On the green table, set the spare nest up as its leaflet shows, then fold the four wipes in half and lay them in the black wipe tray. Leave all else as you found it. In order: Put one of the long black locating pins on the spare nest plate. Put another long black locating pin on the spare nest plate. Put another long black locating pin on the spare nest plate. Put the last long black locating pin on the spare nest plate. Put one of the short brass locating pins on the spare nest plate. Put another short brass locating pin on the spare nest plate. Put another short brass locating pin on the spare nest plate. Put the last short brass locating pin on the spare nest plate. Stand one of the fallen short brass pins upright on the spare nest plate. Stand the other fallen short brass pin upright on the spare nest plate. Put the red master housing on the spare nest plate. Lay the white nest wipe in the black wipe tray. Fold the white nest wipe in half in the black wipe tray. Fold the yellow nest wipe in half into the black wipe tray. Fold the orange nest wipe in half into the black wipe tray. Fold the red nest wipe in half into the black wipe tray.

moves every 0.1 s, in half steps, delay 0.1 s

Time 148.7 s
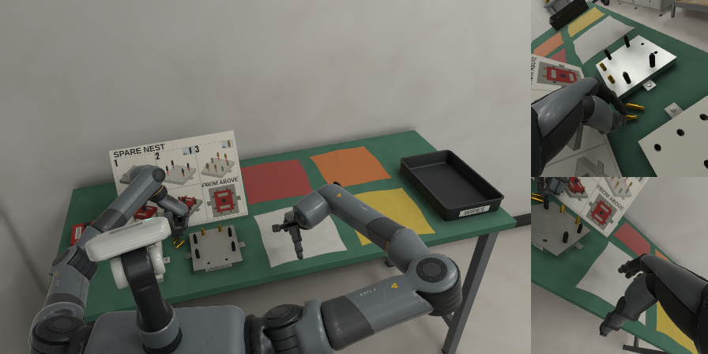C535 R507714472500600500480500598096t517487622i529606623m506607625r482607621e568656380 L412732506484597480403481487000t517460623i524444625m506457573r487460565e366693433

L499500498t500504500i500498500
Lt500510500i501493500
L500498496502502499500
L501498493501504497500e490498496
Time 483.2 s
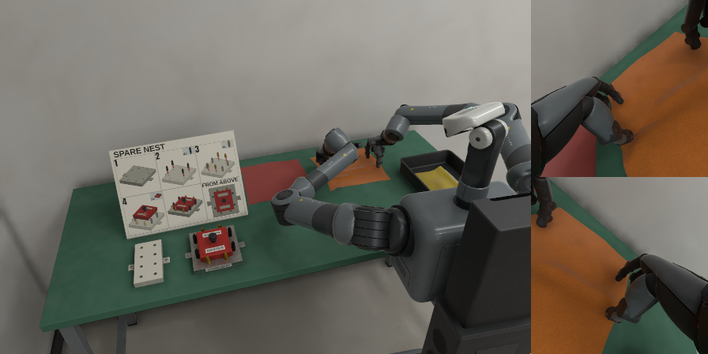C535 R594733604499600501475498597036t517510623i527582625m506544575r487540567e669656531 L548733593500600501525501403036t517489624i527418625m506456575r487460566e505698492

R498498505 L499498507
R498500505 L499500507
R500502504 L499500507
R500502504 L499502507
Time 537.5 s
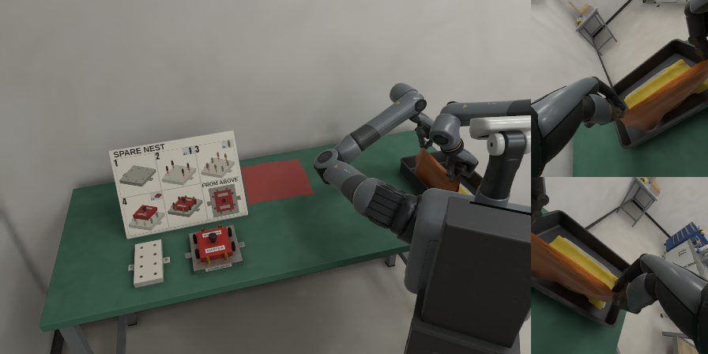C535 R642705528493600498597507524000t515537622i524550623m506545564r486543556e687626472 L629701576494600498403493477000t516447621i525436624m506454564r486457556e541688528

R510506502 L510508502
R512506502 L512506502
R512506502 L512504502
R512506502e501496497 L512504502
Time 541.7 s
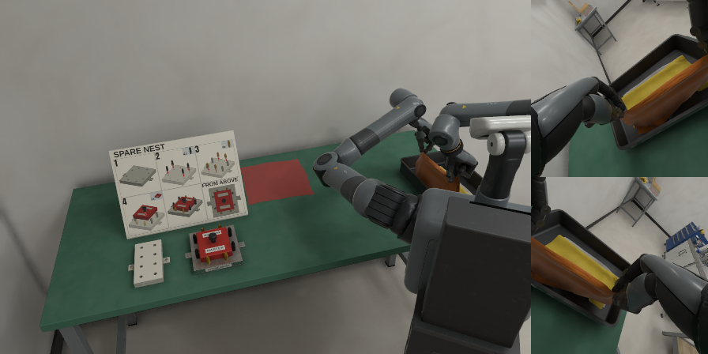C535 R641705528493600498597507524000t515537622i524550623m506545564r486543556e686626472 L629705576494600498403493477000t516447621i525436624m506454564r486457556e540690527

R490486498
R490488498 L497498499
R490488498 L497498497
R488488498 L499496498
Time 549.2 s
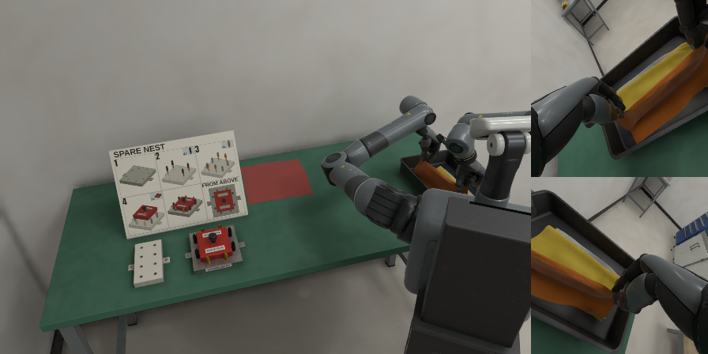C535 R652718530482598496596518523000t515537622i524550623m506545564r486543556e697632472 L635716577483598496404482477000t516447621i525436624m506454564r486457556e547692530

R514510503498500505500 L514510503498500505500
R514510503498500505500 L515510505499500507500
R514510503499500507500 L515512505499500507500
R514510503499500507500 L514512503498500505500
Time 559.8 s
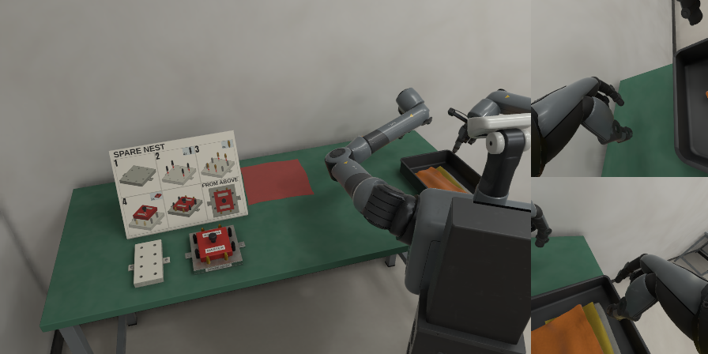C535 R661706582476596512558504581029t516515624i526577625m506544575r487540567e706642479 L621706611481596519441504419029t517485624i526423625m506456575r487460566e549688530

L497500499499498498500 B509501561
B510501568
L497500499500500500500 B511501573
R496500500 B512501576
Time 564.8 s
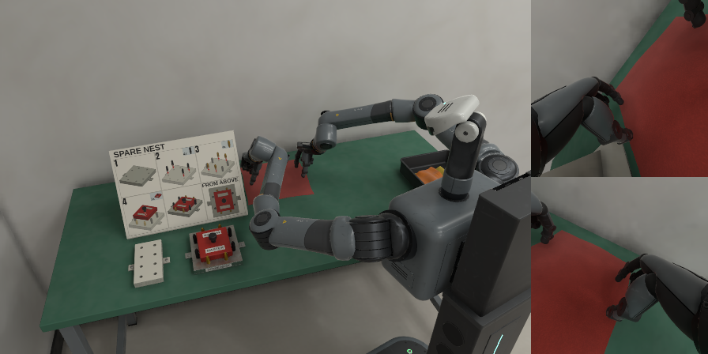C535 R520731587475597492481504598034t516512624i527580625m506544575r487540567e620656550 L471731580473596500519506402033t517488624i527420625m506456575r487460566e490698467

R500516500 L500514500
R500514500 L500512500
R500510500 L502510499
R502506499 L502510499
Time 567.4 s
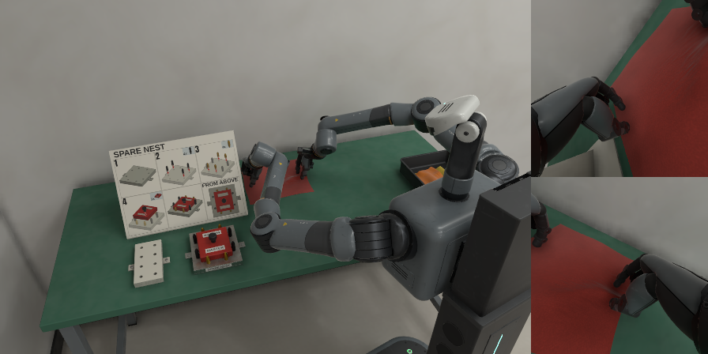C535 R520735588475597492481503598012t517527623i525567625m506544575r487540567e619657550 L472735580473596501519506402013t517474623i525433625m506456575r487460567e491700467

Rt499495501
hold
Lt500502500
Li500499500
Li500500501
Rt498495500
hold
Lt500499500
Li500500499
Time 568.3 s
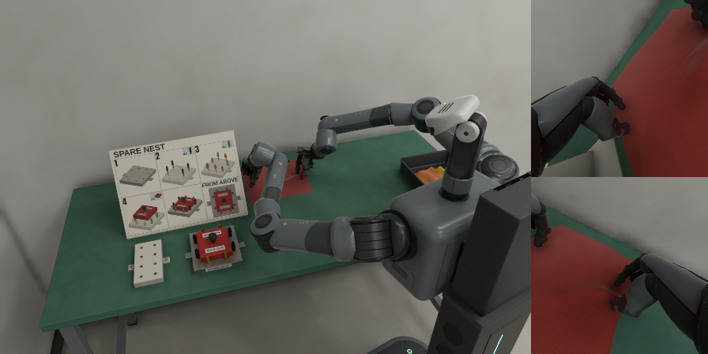C535 R520735588475597492481503598014t516525623i525567625m506544575r487540567e619657550 L472734580473596501519506402014t517474624i525432626m506456575r487460567e491700466

hold
Li500501499
hold
Rt499497501
R499502498t499494501i500503500 Lt500504500i500497500
R499498498t500488500i501508500 L498498501t500511500i501491500
R499494498t499480499i501513500 L498494501t500519499i501486500
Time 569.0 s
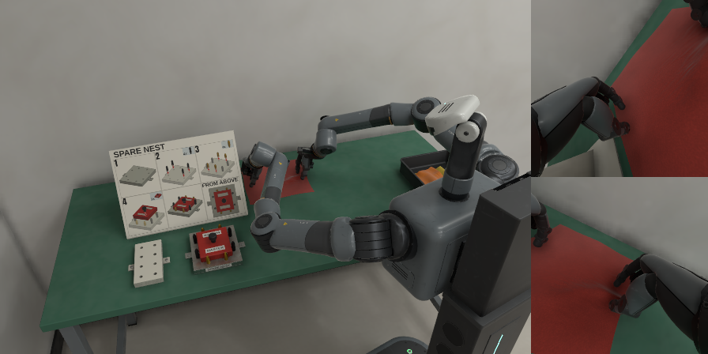C535 R520735588475597492481504598016t516523624i525568625m506544575r487540567e619657550 L472735580473596500519506402015t517475623i525432625m506456575r487460567e491700467

R499486498t500477498i501516500 L500486500t500523499i501483500
R500480500t501484499i502518500 L501482502t500518500i502483500
R500484500t501489500i502516500 L501484502t500515500i502483500
R501492502t501495501 L502490504t500513499i501486500
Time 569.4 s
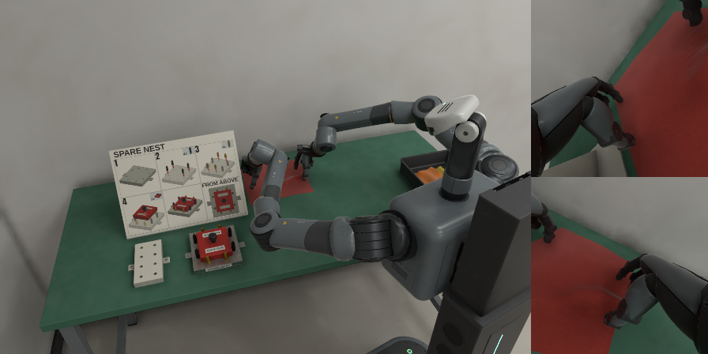C535 R520732587475597492481503598050t516500623i527588625m506544575r487540567e620656550 L471732580473596500519506402049t517499623i527411625m506456575r487460567e491699467

L500496506503500501500t500512499i501487499
R499500503 L499498507
R499500503503500501500t500501500 L499498507503500501500
R501500502 L499498509504500500500
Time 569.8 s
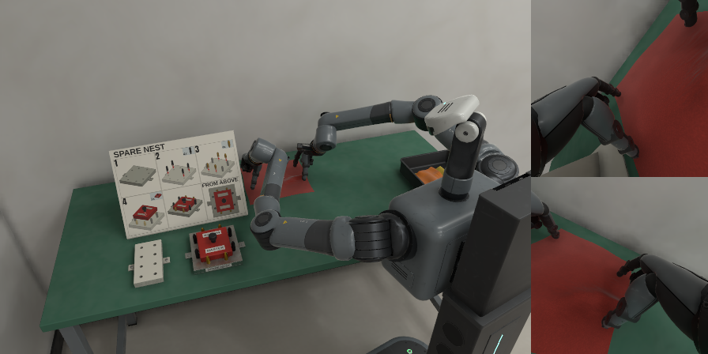C535 R520732588475597492481503598057t517496624i528595625m506544575r487540567e620656550 L471731582473596502519507402071t517513622i529395624m506456575r487460567e491698468

R502500504 L499500509
R500500504 L498500510503500501500
R499500503 L498498510503500501500
R499500503 L498498510504500500500
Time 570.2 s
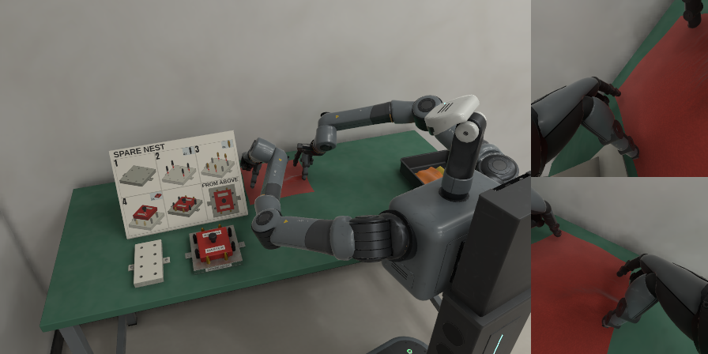C535 R520732589475597493481502598056t517497624i528595625m506544575r487540567e620656550 L471731584473596504519509402071t517513622i529395624m506456575r487460567e492698469

R499500503 L499498509
R499500503 L499500507503500501500
L499500507503500501500
R501500502 L499500507503500501500
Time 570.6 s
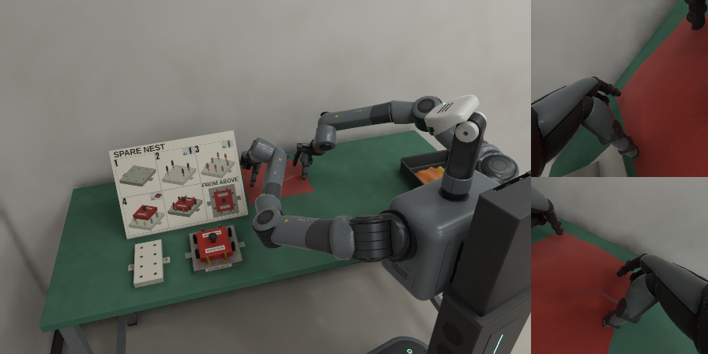C535 R520732589475597493481502598056t517497624i528595625m506544575r487540567e619656550 L470731586472596506519512403071t517513622i529395624m506456575r487460567e492699470

R501500502 L500498504503500501500
L499498503
R501500502 L499500503
R501502502 L501502502
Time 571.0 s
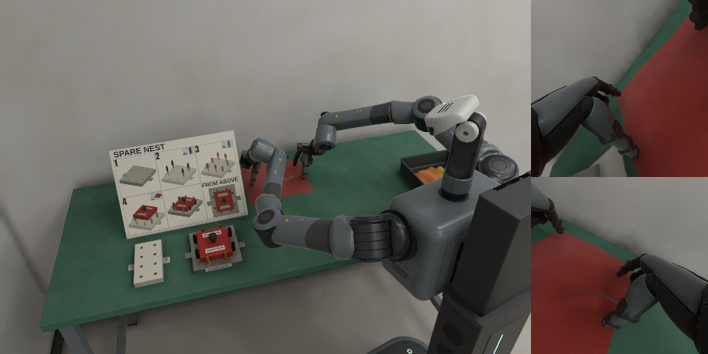C535 R520732590475597493481502598056t517497624i528595625m506544575r487540567e619657550 L470730587472596507519513403071t517513622i529395624m506456575r487460567e493699471

R500506500 L502506499
R500508500 L500508500
R500510500 L500510500
R500510500 L500510500
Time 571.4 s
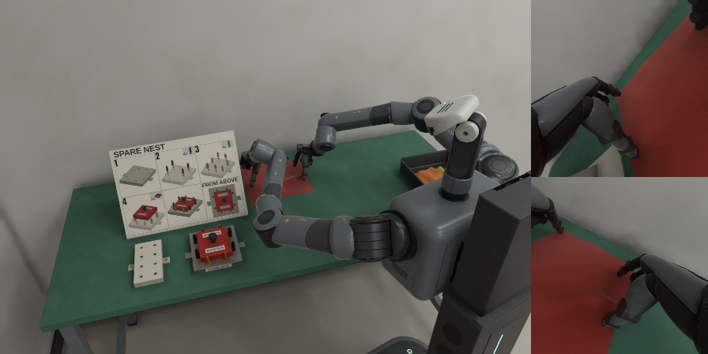C535 R520733590475597493481502598056t517497624i528595625m506544575r487540567e619657550 L470732587472596507519513403071t517513622i529395624m506456575r487460567e493699471

R499510498 L500510500
R499508498 L500508500
R500506500 L502506499e497496497
R500504500 L502504499
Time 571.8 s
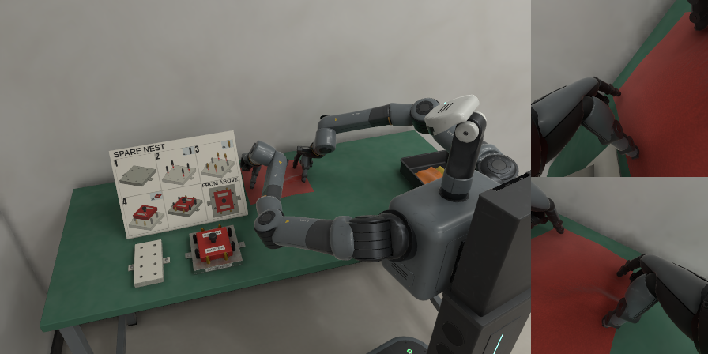C535 R519735590475597493481502598056t517497624i528595625m506544575r487540567e619658550 L470734587472596507519513403071t516513622i529395624m506456575r487460567e493700471

L500502500
L498502501
L499502503t502501500
L498502505
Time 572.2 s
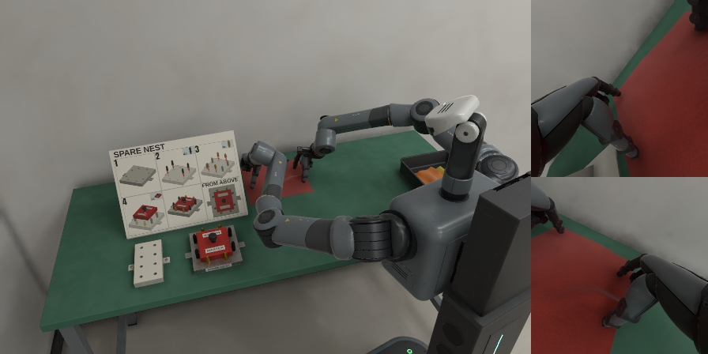C535 R519735590475597493481502598056t517497624i528595625m506544575r487540567e619659550 L470734587472596507519513403072t516513622i529395624m506456575r487460567e493699471

R500502500 L499502507
L499502509
L499500509t501498501
L499500509t502497501
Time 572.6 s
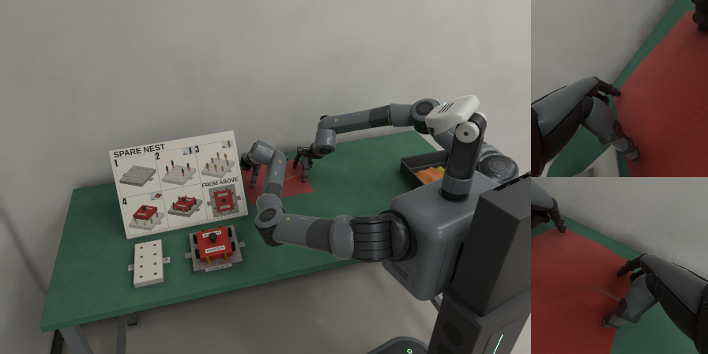C535 R519735590475597493481502598056t517497624i528595625m506544575r487540567e619659550 L470734589472596507519513403074t517515621i529395624m506456575r487460567e494699472

Rt500499500 L497500508t501496501
L497500508
L499502507t501497501
R500500500 L499502507
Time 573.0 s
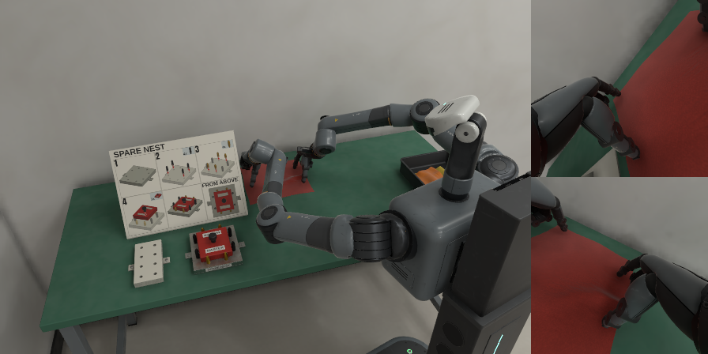C535 R520736590475597493481502598056t517497624i528595625m506544575r487540567e619659550 L470734590472596507519513403072t517514621i529395624m506456575r487460567e495698474

Lt501497501
hold
Lt501496501
Rt499500500
Lt500496501
Lt500496501
L499502503
Lt501497500
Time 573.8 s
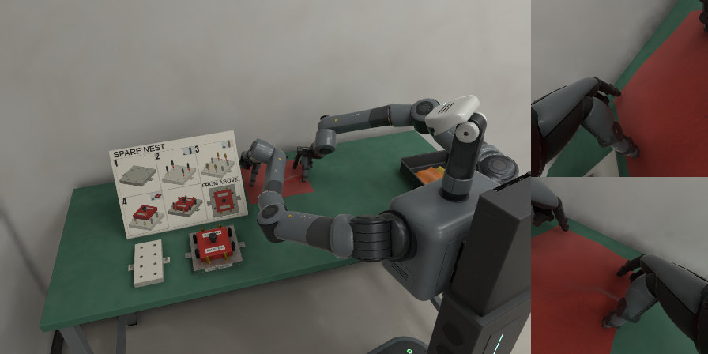C535 R520735590475597493481502598057t517497624i528595625m506544575r487540567e619659550 L470734591472596507519513403070t517512622i529395624m506456575r487460567e495698475

hold
R501502502 Lt501497500
hold
hold
hold
hold
Rt500501500
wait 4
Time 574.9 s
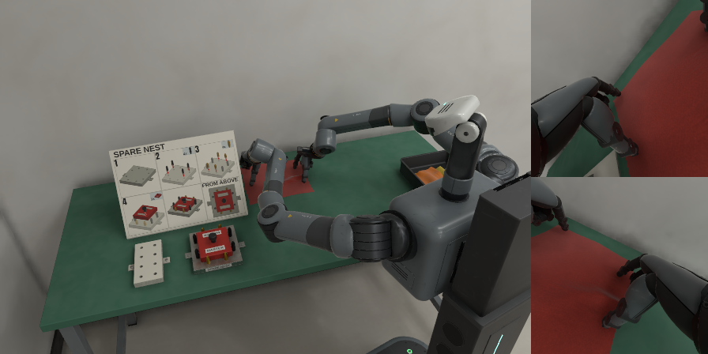C535 R520736590475597493481502598057t517497624i528595625m506544575r487540567e619659550 L470734591472596507519513403068t517510622i529395624m506456575r487460567e495698475

hold
Lt501499501
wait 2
L500502500
Lt502498500
Lt502499500
Rt500501500
hold
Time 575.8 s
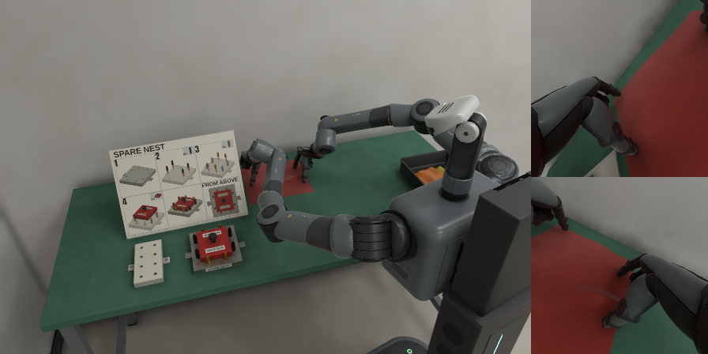C535 R520736590475597493481502598057t517497623i528595625m506544575r487540567e619659550 L470734591472596507519513403068t517509622i529395624m506456575r487460567e495698475

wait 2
R500502500
R500504500
Lt502498501
R500504500502500499500
Lt502499500
Rt500502500
hold
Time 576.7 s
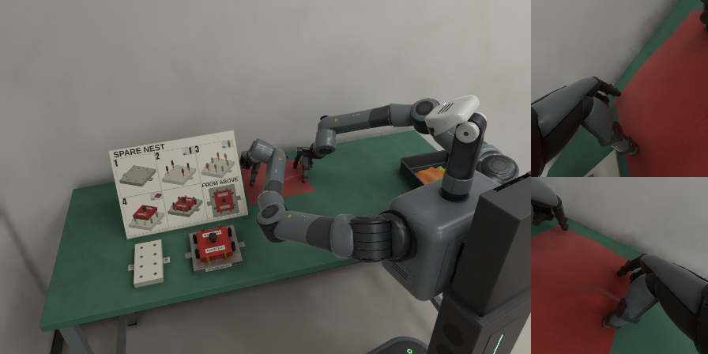C535 R520736590475597493481502598057t517497623i528595625m506544575r487540567e619659550 L470734591472596507519513403067t517509622i529395624m506456575r487460567e495698475

Rt500503500 Lt502498501
Rt500508501i500495500
Rt500513501i499489500
Rt500515501
Ri499489500 Lt502499500
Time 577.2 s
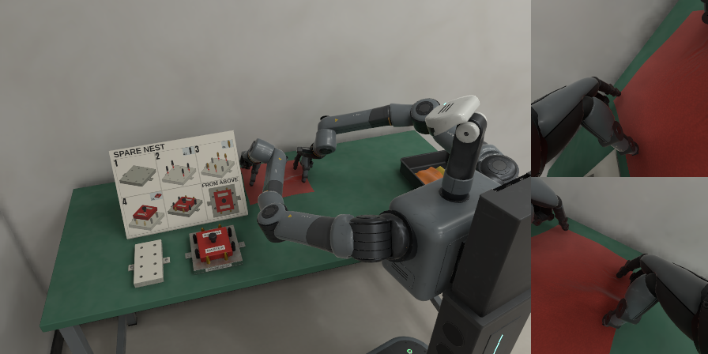C535 R520735590475597493481502598050t517500624i527589625m506544575r487540567e619659550 L470734591472596507519513403067t517509622i529395624m506456575r487460567e495698475

Rt500512500i499489500
Rt500511500i499489500 Lt502500500
Rt500511500i499490500
Rt499510500i499494500
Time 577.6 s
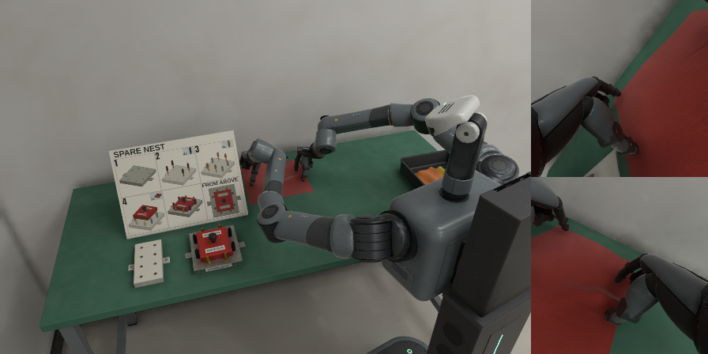C535 R520735590475597493481502598037t517507624i526577625m506544575r487540567e619659550 L470734591472596507519513403067t517509622i529395624m506456575r487460567e495698475

Rt500510500i500495500
Rt500510500
Rt500511500
Rt500512500
Rt500503499i500497499
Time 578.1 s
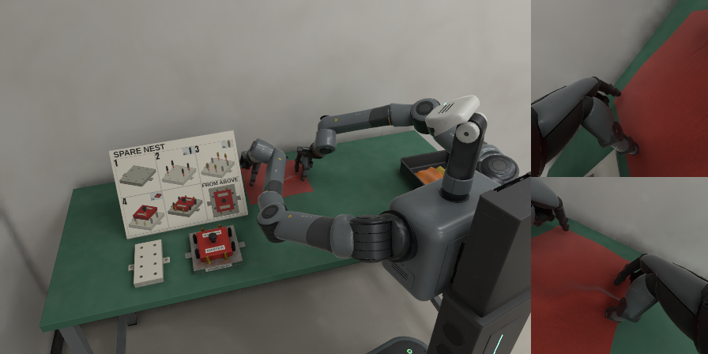C535 R520735589475597493480502598031t517510624i526571625m506544575r487540567e619658550 L470734591472596507519513403067t518509622i529395624m506456575r487460567e495698475

Rt500505499i500493498m500500499r500500499
Rt500509499i499489498m500500497r500500497 Lt501500500
Rt500511499i499491498
Ri500494499m500500497r500500497
Rt500511499i500496499m500500497r500500497
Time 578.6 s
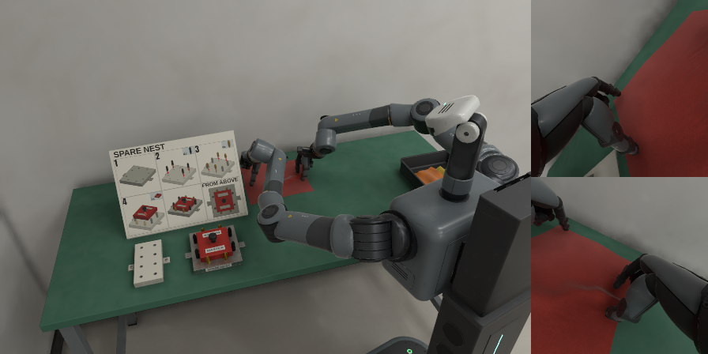C535 R520735589475597493481502598024t518512623i525561623m506544572r487540564e619659550 L470734591472596507519513403067t518509622i529395624m506456575r487460567e495698475

R500506504t500510499i500496499m500500497r500500497
Rt499509500i501512502m500500504r500500504
Rt498508501
Ri501512502
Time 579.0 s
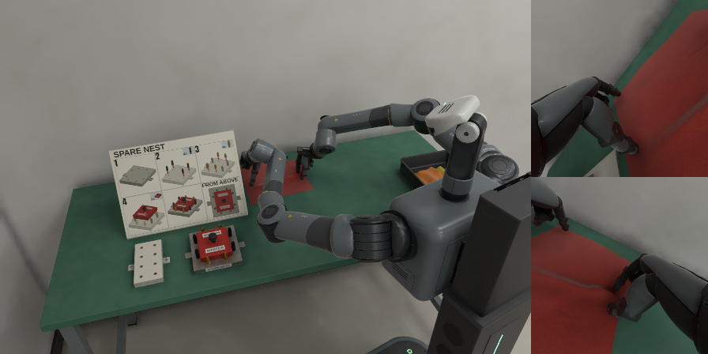C535 R520735590475597493481502598017t518518623i525559623m506544570r487540562e619659550 L470734591472596507519513403067t518509622i529395624m506456575r487460567e495698475

R501502502500500500500t498508500 L499502503500500500500
Rt499508499
R499504503
hold
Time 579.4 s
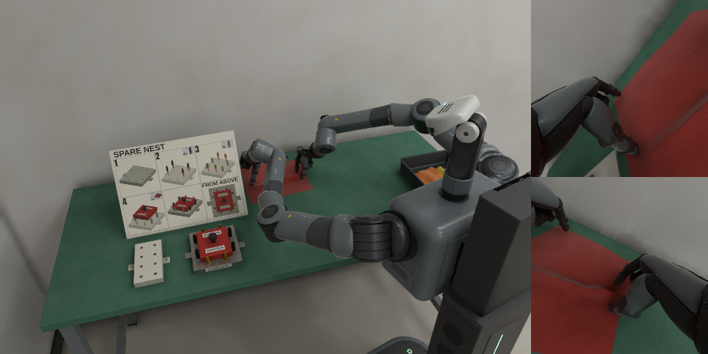C535 R520735589475597492481503598019t516522624i526571625m506544575r487540566e619658550 L470734591472596507519513403067t518509622i529395624m506456575r487460567e495698475

Lt500499500
L500502500
Rt500503499
Rt500502499
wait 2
Rt501501500
hold
Rt501500500
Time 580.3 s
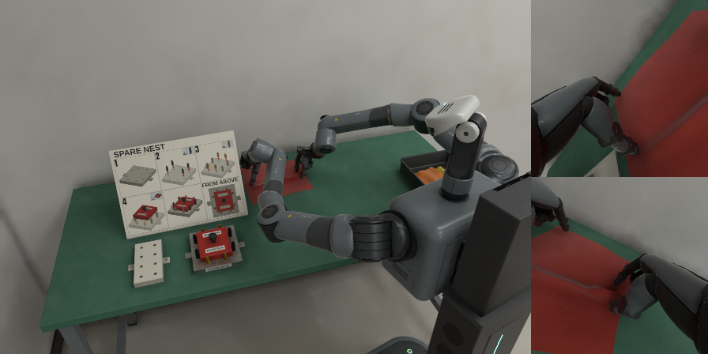C535 R520735590475597493481502598018t517523623i526571625m506544575r487540566e619658550 L470734591472596507519513403067t518509622i529395624m506456575r487460567e495698475

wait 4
Rt500499500
hold
hold
R499504503t500500501 L498500501
Rt500504500i500496500 L498498501
R499504503 L500494500t500501500
R498506505t500506500i499496500 L501490502t499503500
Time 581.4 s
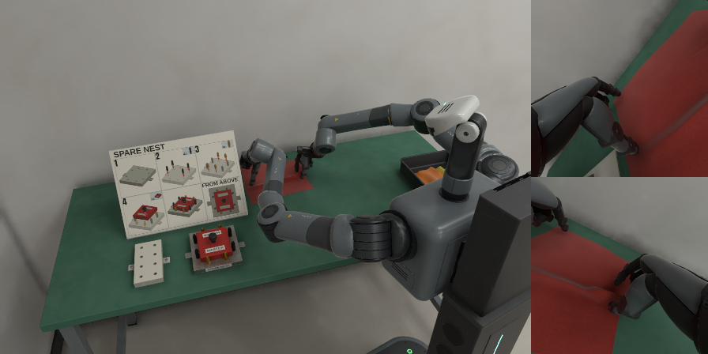C535 R520735590475597493481502598019t517522624i526570625m506544575r487540566e619659550 L470734591472596507519513403067t518509622i529395624m506456575r487460567e495698475

Ri499496500 L499490503t499504500
R499506507i500496500 L499490503
Rt501508499i500495500 L500492500
R499506509t501509499i500495500 L500492500
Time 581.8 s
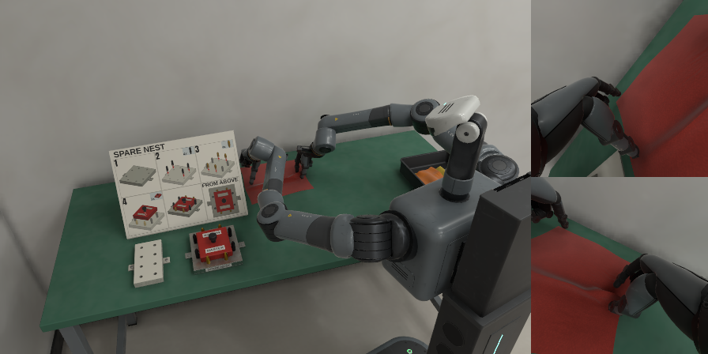C535 R519735590475597492480503598016t516522624i525564625m506544575r487540566e618659550 L470731591472596507519513403071t517513622i529395624m506456575r487460567e495697475

R499506509i500495500 L498492501
R499506507t500508499i499495500 L499492503
R499506507t500508499i499495500 L501494502
Ri499495500 L499496503
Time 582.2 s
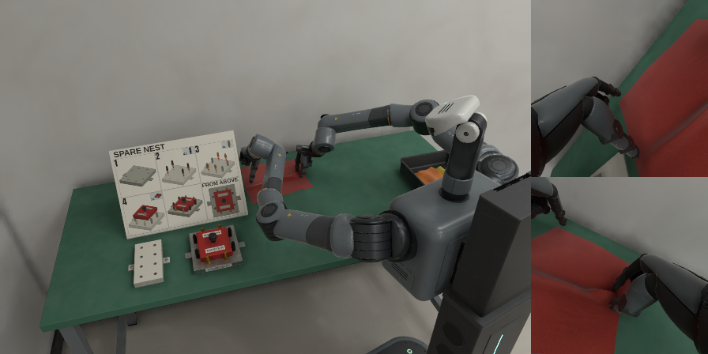C535 R519735591475597492480503598010t517525624i525559625m506544575r487540566e618660550 L470729591472596507519513403071t517513622i529395624m506456575r487460567e495696475

R499506509t500508499i499495500
Rt500509499i499494499
Ri499494499
R500508506t500509499i499495499
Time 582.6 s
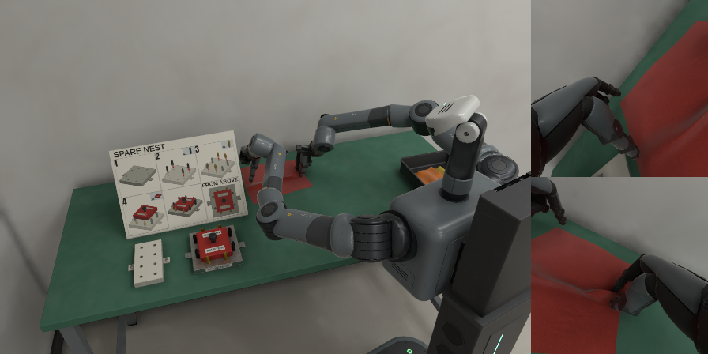C535 R519735592475596492480503598004t516528624i524552625m506544575r487540566e618660550 L470728591472596507519513403071t517513622i529395624m506456575r487460567e495696475

Rt500509499
Rt501510499
Rt501510498i500497499
Rt501514496i499492497m500500497r500500498
Rt501516495i499490495r500500497
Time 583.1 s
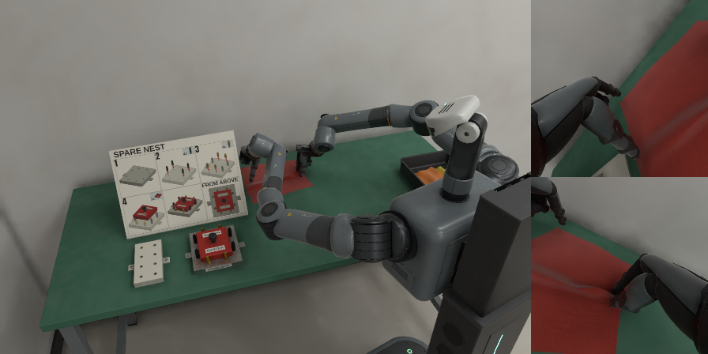C535 R519735592475596492480503598000t516530625i524548624m506544575r487540566e618660550 L470728591472596507519513403071t517513622i529395624m506456575r487460567e495696475

Rt501516496m500500497
Ri499491496m500500497r500500497
Rm500500497r500500497
Rm500500497
